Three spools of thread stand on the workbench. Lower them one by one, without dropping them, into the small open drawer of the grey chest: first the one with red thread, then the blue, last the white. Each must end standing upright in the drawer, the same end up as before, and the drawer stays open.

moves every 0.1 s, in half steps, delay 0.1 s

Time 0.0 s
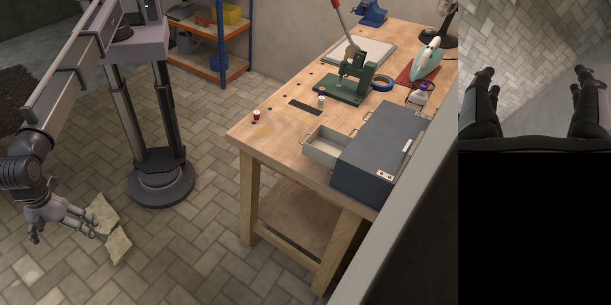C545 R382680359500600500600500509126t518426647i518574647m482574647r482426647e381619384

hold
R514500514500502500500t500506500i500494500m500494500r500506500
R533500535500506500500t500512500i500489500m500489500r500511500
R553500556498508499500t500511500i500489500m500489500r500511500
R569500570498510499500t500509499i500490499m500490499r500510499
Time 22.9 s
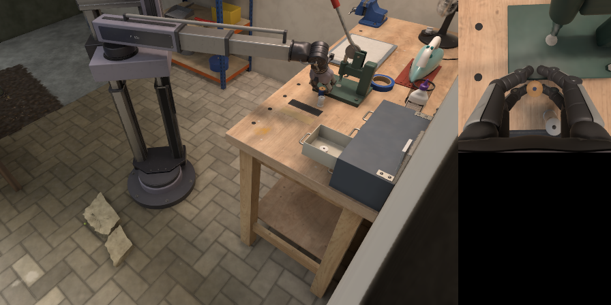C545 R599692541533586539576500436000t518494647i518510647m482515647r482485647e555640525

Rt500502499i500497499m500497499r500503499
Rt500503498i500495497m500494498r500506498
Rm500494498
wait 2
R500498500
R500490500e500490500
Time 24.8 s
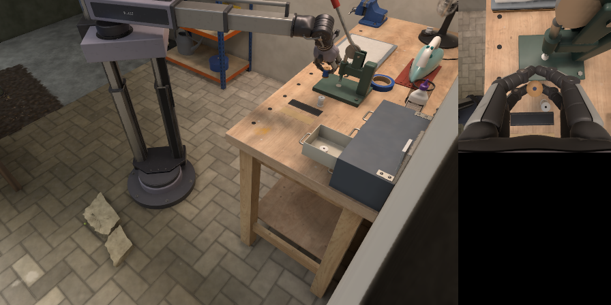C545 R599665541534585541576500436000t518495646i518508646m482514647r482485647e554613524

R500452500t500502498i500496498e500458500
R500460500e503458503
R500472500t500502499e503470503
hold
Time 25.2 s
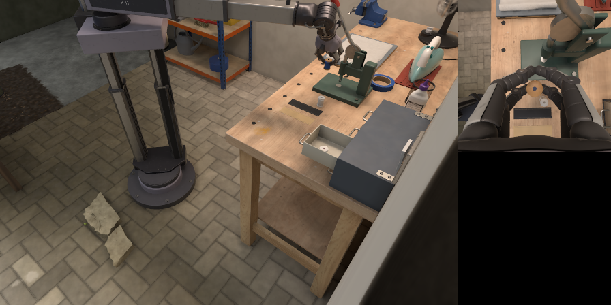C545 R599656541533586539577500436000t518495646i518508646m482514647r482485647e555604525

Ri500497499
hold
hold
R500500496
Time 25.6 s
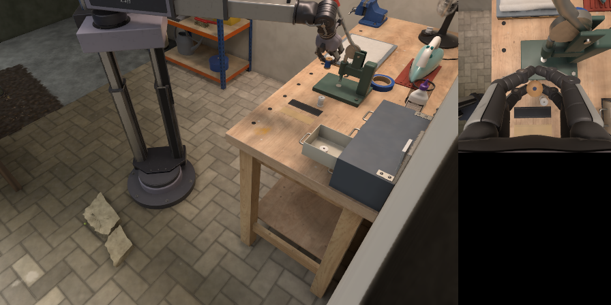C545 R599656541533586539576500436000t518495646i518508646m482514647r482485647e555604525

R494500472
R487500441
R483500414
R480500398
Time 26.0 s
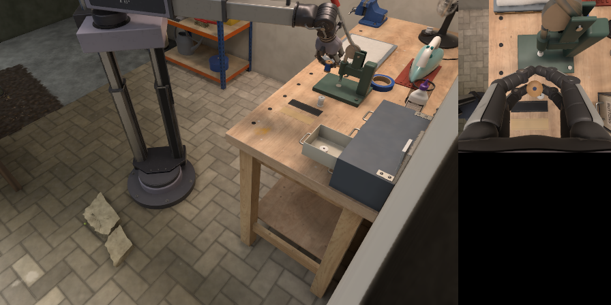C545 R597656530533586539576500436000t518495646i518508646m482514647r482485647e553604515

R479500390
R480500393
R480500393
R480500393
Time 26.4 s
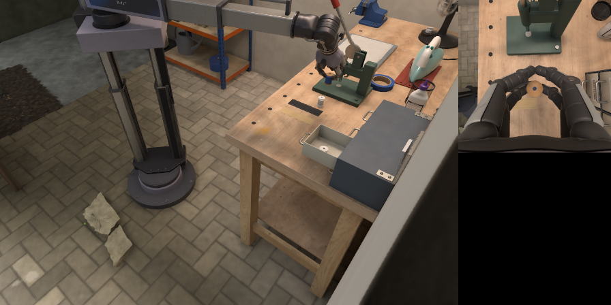C545 R592656506533586540577500436000t518495646i518508646m482514647r482485647e549604493

R479500390
R478500394
R479500395
R479500395500498500500
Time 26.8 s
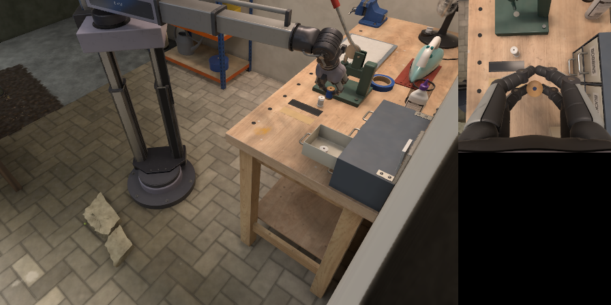C545 R587656482533586540577500436000t518495646i518508646m482514647r482485647e546604471

R480502393
R479502390
R480500393
R480500393
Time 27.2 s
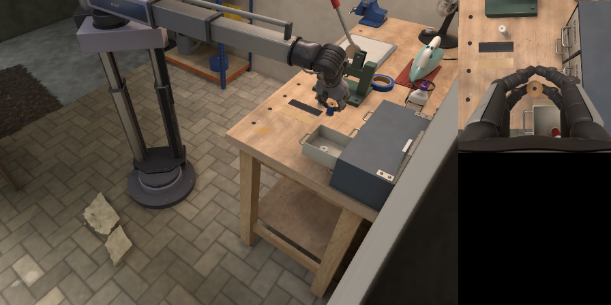C545 R583656458533585540577500436000t518495646i518508646m482514647r482485647e543604449

R480500399
R482500409
R487500430
R491500453
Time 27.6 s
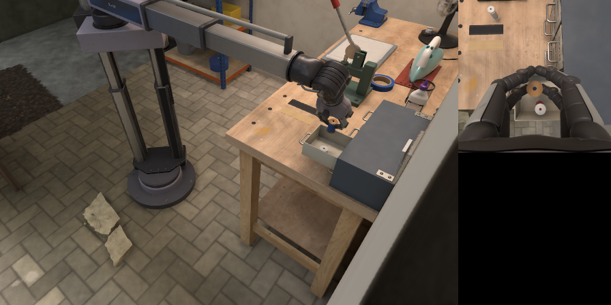C545 R579656438533585540577500436000t518495646i518508646m482514647r482485647e540604430

R494500476
hold
hold
hold
hold
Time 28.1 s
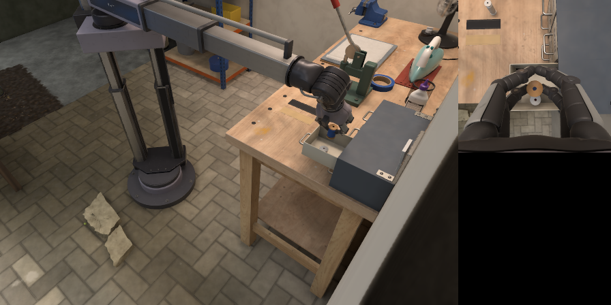C545 R578656435533585540577500436000t518495646i518508646m482514647r482485647e539604428

hold
R500510500e502508501
R500526500e502524501
R500542500e501538503
R502552501e503544503
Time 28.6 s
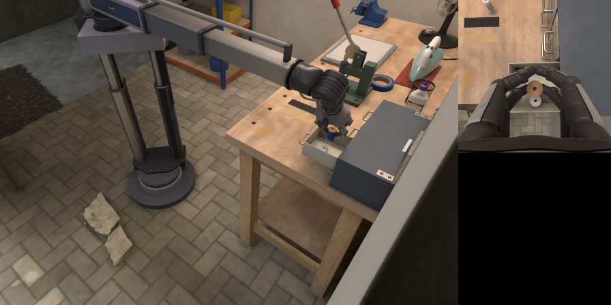C545 R578662435533586540577500436000t518495646i518508646m482514647r482485647e540609428

R500554500e505544504
R500554500e503544503
R500546500e500542500
R500534500e497538497
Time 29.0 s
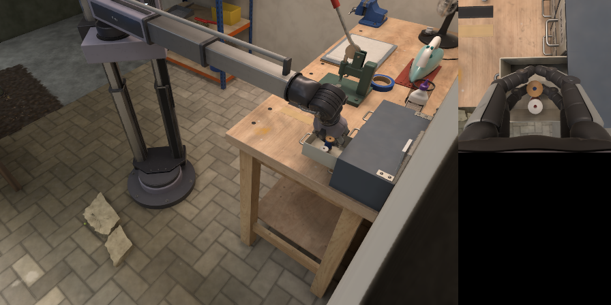C545 R578672435532586539577500436000t518495646i518508646m482514647r482485647e540619428

hold
hold
hold
hold
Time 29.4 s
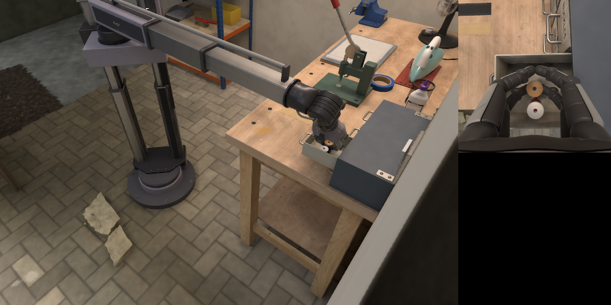C545 R578674435533586540577500436000t518495646i518508646m482514646r482485647e540621428

hold
Rt500499500i500499499m500497499r500503499
Rt500491500i500507500m500502499r500498499
Rt500484501i500514501m500508500r500493500
Rt500485500i500514501m500508500r500492500
Rt500491500
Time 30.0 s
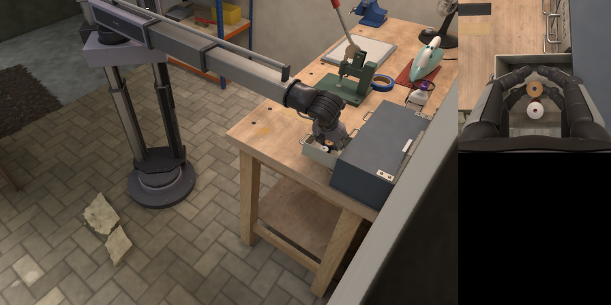C545 R578674435533586540577500436018t518483647i518517647m482519646r482481646e540621428

hold
Rr500499500
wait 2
R500498500
R500488500e500486500
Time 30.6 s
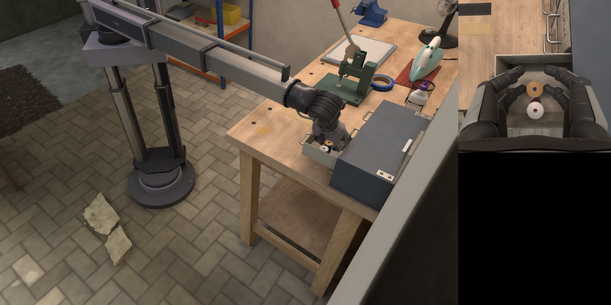C545 R578674435533586540577500436030t518477647i518523647m482523646r482477647e540621428

R500470500e500470500
R500456500e499460497
R500448500e497456497
R500448500e497456497
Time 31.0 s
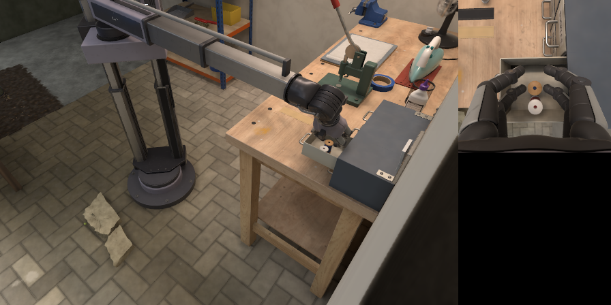C545 R578667435533585540577500436030t518477647i518523647m482523646r482477647e539613428

R500454500e500456500
R500466500e503464503
hold
hold
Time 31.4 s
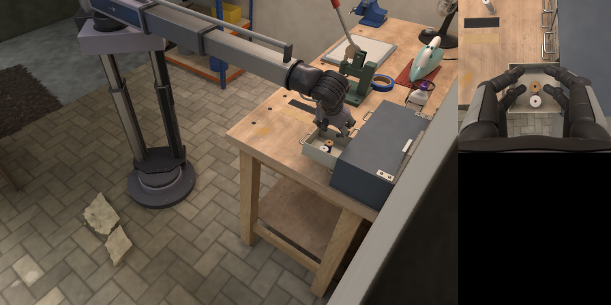C545 R578658435533586540577500436030t518477647i518523647m482523646r482477647e540605428

R500504504499500502500t500499500m500501500
R506506528496504505500t500496500i500503500m500504500r500497500
R512510556491510507500
R517514582487514510500t500498500i500503500
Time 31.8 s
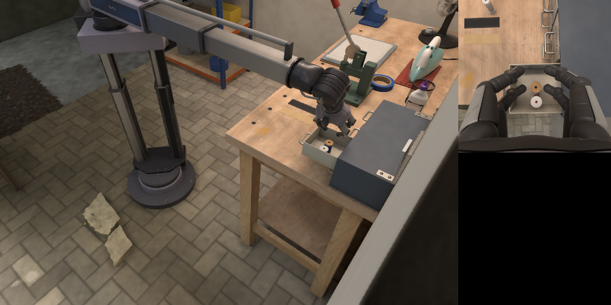C545 R579659439532587537576501434034t518475647i518524647m482525646r482475647e541606436

R522516597487516512500m500501500
R522516601486516514500
R523516604485518516500
R522514601487518516500
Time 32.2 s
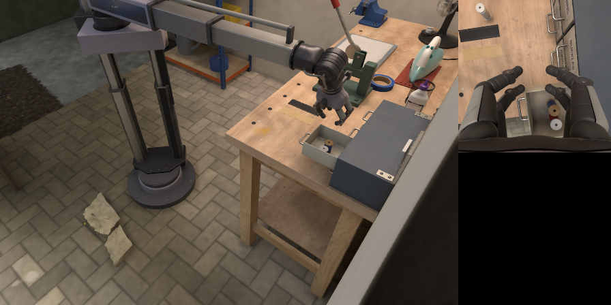C545 R583663460527593524567500426037t518474647i518526647m482527647r482474647e548606463

R523512604487518516500
R522510601488516515500
R521508603489516517500
R522508601489518517500
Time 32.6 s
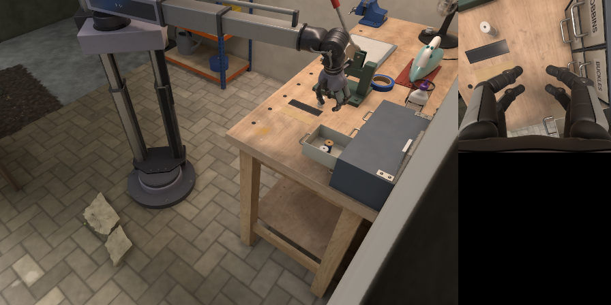C545 R588666483518598512556500417037t518474647i518527647m482527647r482474647e557606490

R525506600489518517500
R523504604491516518500
R523502604493516519500
R522502595493516517500
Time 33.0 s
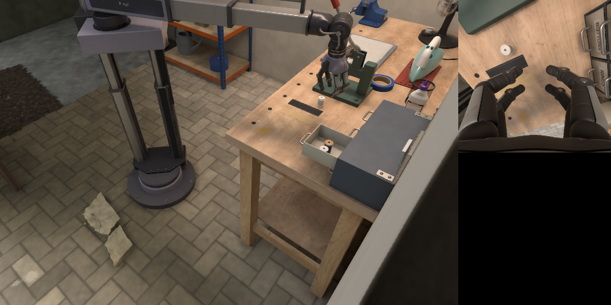C545 R593667505505600503545500411037t518474647i518527647m482527647r482474647e568606515

R520500585494514515500
R516500569495512513500
R510500545496508509500
R506500524
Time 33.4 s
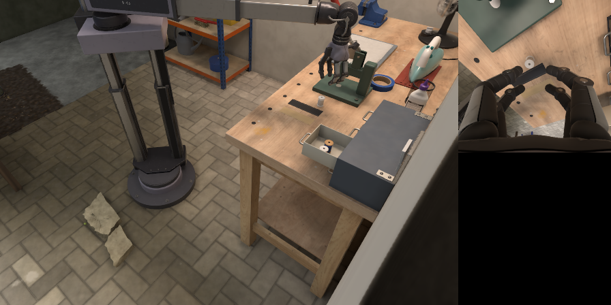C545 R597667522495600498536500407037t518474647i518527647m482527647r482474647e576606531

hold
hold
hold
R500504500
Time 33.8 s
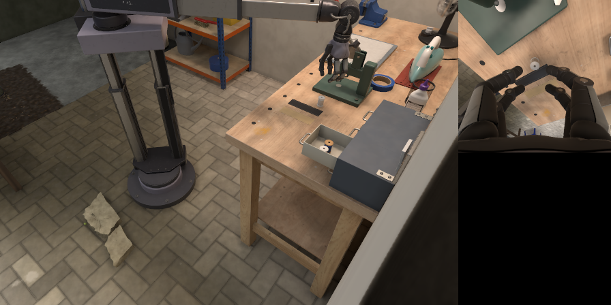C545 R597667524493600498535500406037t518474647i518527647m482527647r482474647e577606531

R500516500e500516500
R500532500e500532500
R500548500e500542500
R500556500e500544500
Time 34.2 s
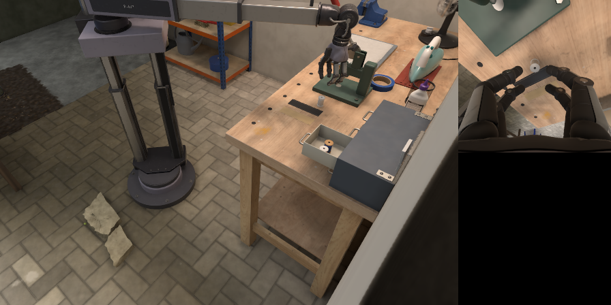C545 R597673524494600498535500406037t518474647i518527647m482527647r482474647e577612531

R500556500e500544500
R500556500e500542500
R500554500e502544501
R500546500e502544501
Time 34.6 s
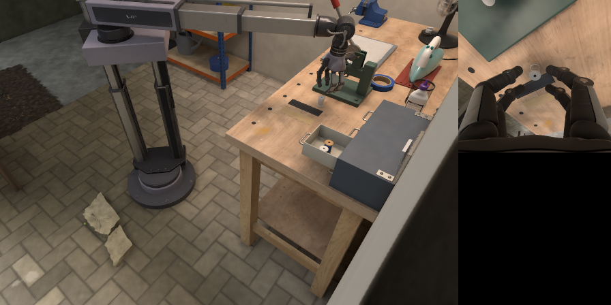C545 R597683524494600498535500406037t518474647i518527647m482527647r482474647e576622531

R500530500e504530501
hold
hold
hold
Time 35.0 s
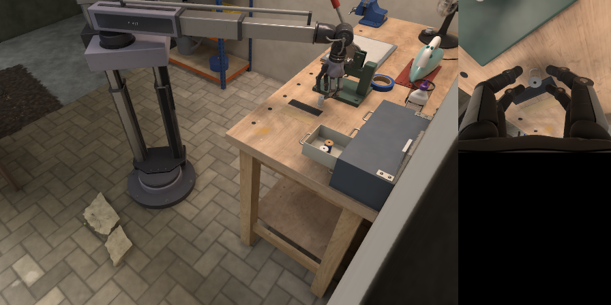C545 R597687524494600498535500406037t518474647i518527647m482527647r482474647e577626531

hold
hold
R500504500
R500518500e502518501
R500534500e502534501
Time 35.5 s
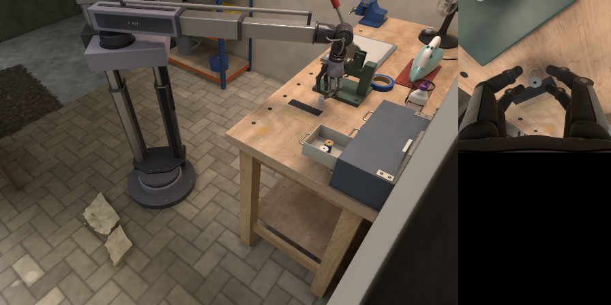C545 R597689524494600498535500406037t518474647i518527647m482527647r482474647e577627531

R500538500e502538501
R500530500e502530501
R500514500
hold
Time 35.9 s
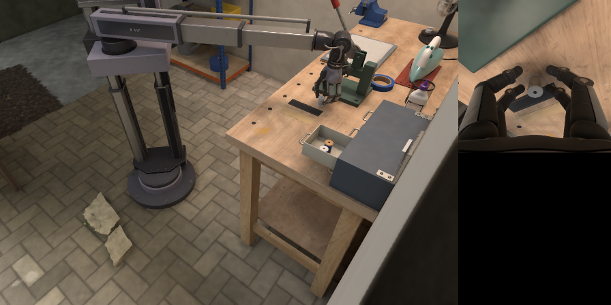C545 R597695524494600498535500406037t518474647i518527647m482527647r482474647e577633531

hold
Rt500505500i500494500m500495500r500505500
hold
Rt500505500i500494500m500495500r500505500
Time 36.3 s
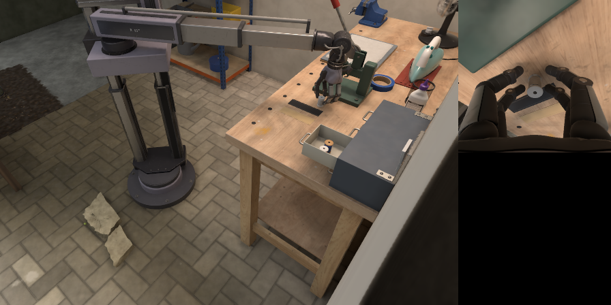C545 R597695524494600498535500406029t518477647i518523647m482523647r482477647e577633531

Rt500505500i500494500m500495500r500505500
Rt500505500i500494500m500495500r500505500
Rt500505500i500494500m500495500r500505500
Rt500505500i500494500m500495500r500505500
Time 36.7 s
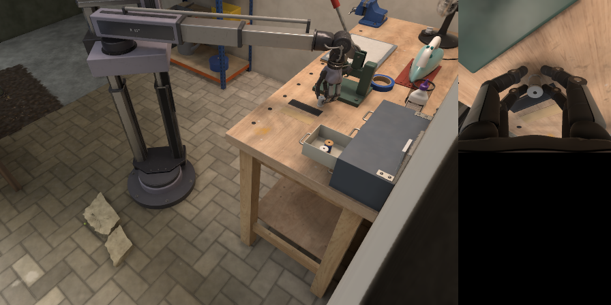C545 R597695524494600498535500406016t518483647i518516647m482518647r482483647e577633531

Rt500505500i500494500m500495500r500505500
Rt500505500i500494500m500495500r500506500
Rt500505500i500494500m500500499r500501500
Rt500505500i500494499m500500499r500500499
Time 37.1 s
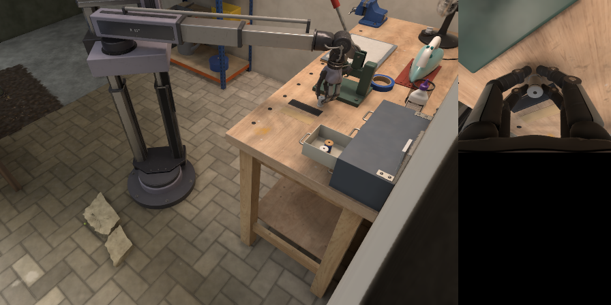C545 R597695524494600498535500406003t518490647i518509647m482516647r482485648e577633531

Rt500505500i500495499
Rt500501500i500498499m500499500r500503499
Rt500503498i500494497m500493498r500509497
Rt500502498i500495497m500494498r500508498
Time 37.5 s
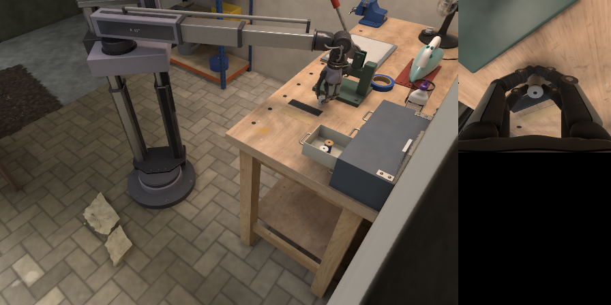C545 R597695524494600498535500406000t518493647i518506646m482516647r482486647e577633531

Ri500495498
Rr500506498
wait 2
R500498500
R500488500e502488501
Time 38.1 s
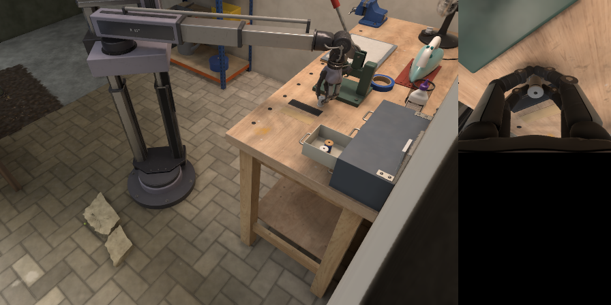C545 R597695524494600498535500406000t518492646i518505646m482516647r482487647e577633531

R500472500e502472501
R500458500e502462501
R500448500e502456501
R500442500e504456501
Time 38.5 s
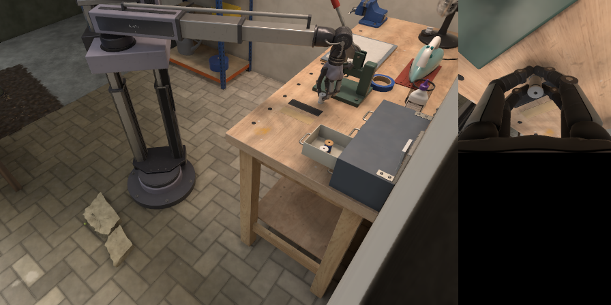C545 R597688524494600498535500406000t518492646i518505646m482516647r482487647e577625531

R500444500e502456501
R500444500e502458501
R500442500e502456501
R500444500e502456501
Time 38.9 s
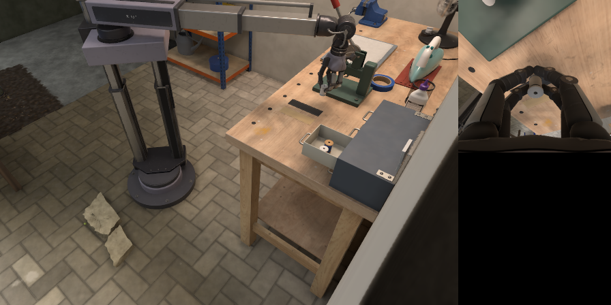C545 R597678524493600498535500406000t518492646i518505646m482516647r482487647e577615532

R500444500e502456501
R500446500e502458501
R500448500e500456500
R500458500e500458500
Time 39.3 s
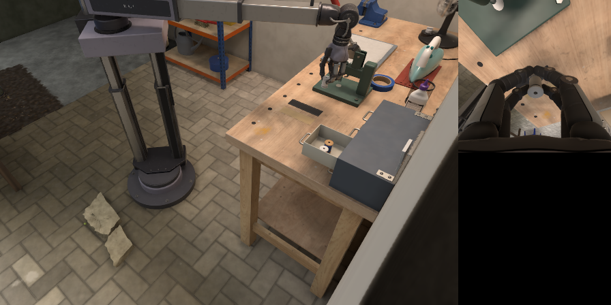C545 R597668524493600498535500406000t518492646i518505646m482516647r482487647e577605532

R501474498e500474500
hold
hold
hold
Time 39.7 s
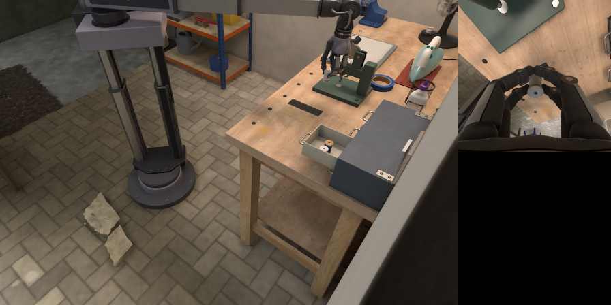C545 R597663523494600498535500406000t518492646i518505646m482516647r482487647e577602531

hold
R481500477499496502500
R461500452499490504500
R447498432497486507500
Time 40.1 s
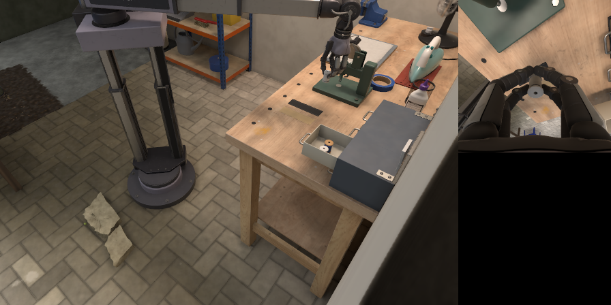C545 R594663520493600497537500407000t518492646i518505646m482516647r482487647e574602527

R442498419496484511500
R443496415492484514500t500502499i500497498
R446494409489482517500
R450490409489482517500
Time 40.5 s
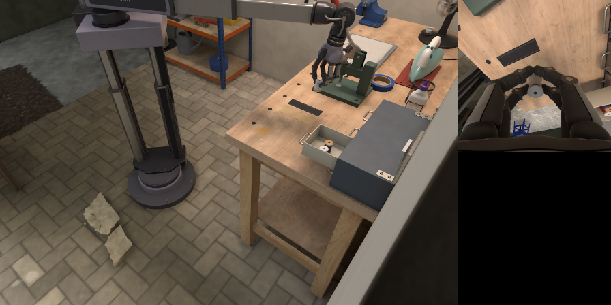C545 R582663502485598491548500412000t518492646i518505646m482516647r482487647e567602514

R456490405489482517500
R465490404490482515500
R473492401493484512500
R485494397495484507500i500496499
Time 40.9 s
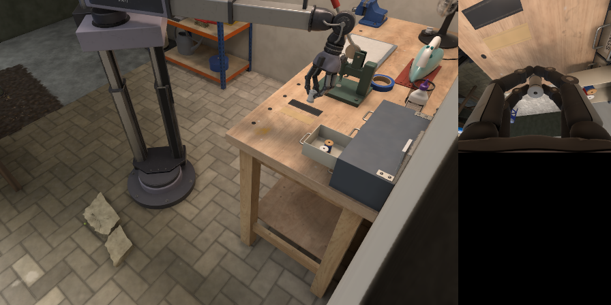C545 R572661481475595481560500420000t518492646i518505646m482516647r482487647e564602500

R498496396497482503500
R515498396497482501500
R532500403501482498500
R537508422507486492500
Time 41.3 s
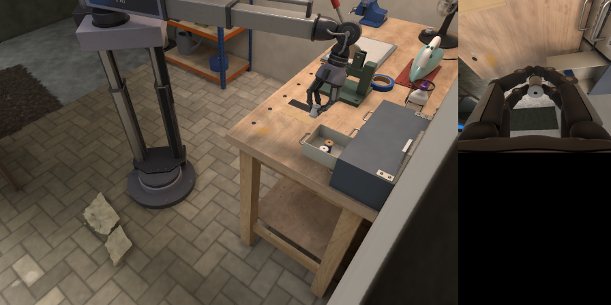C545 R573660458476594477570500429000t518492646i518505646m482516647r482487647e567602481

R536514443515490484500
R529514460521492480500
R524510473521494478500
R519506480517496483500
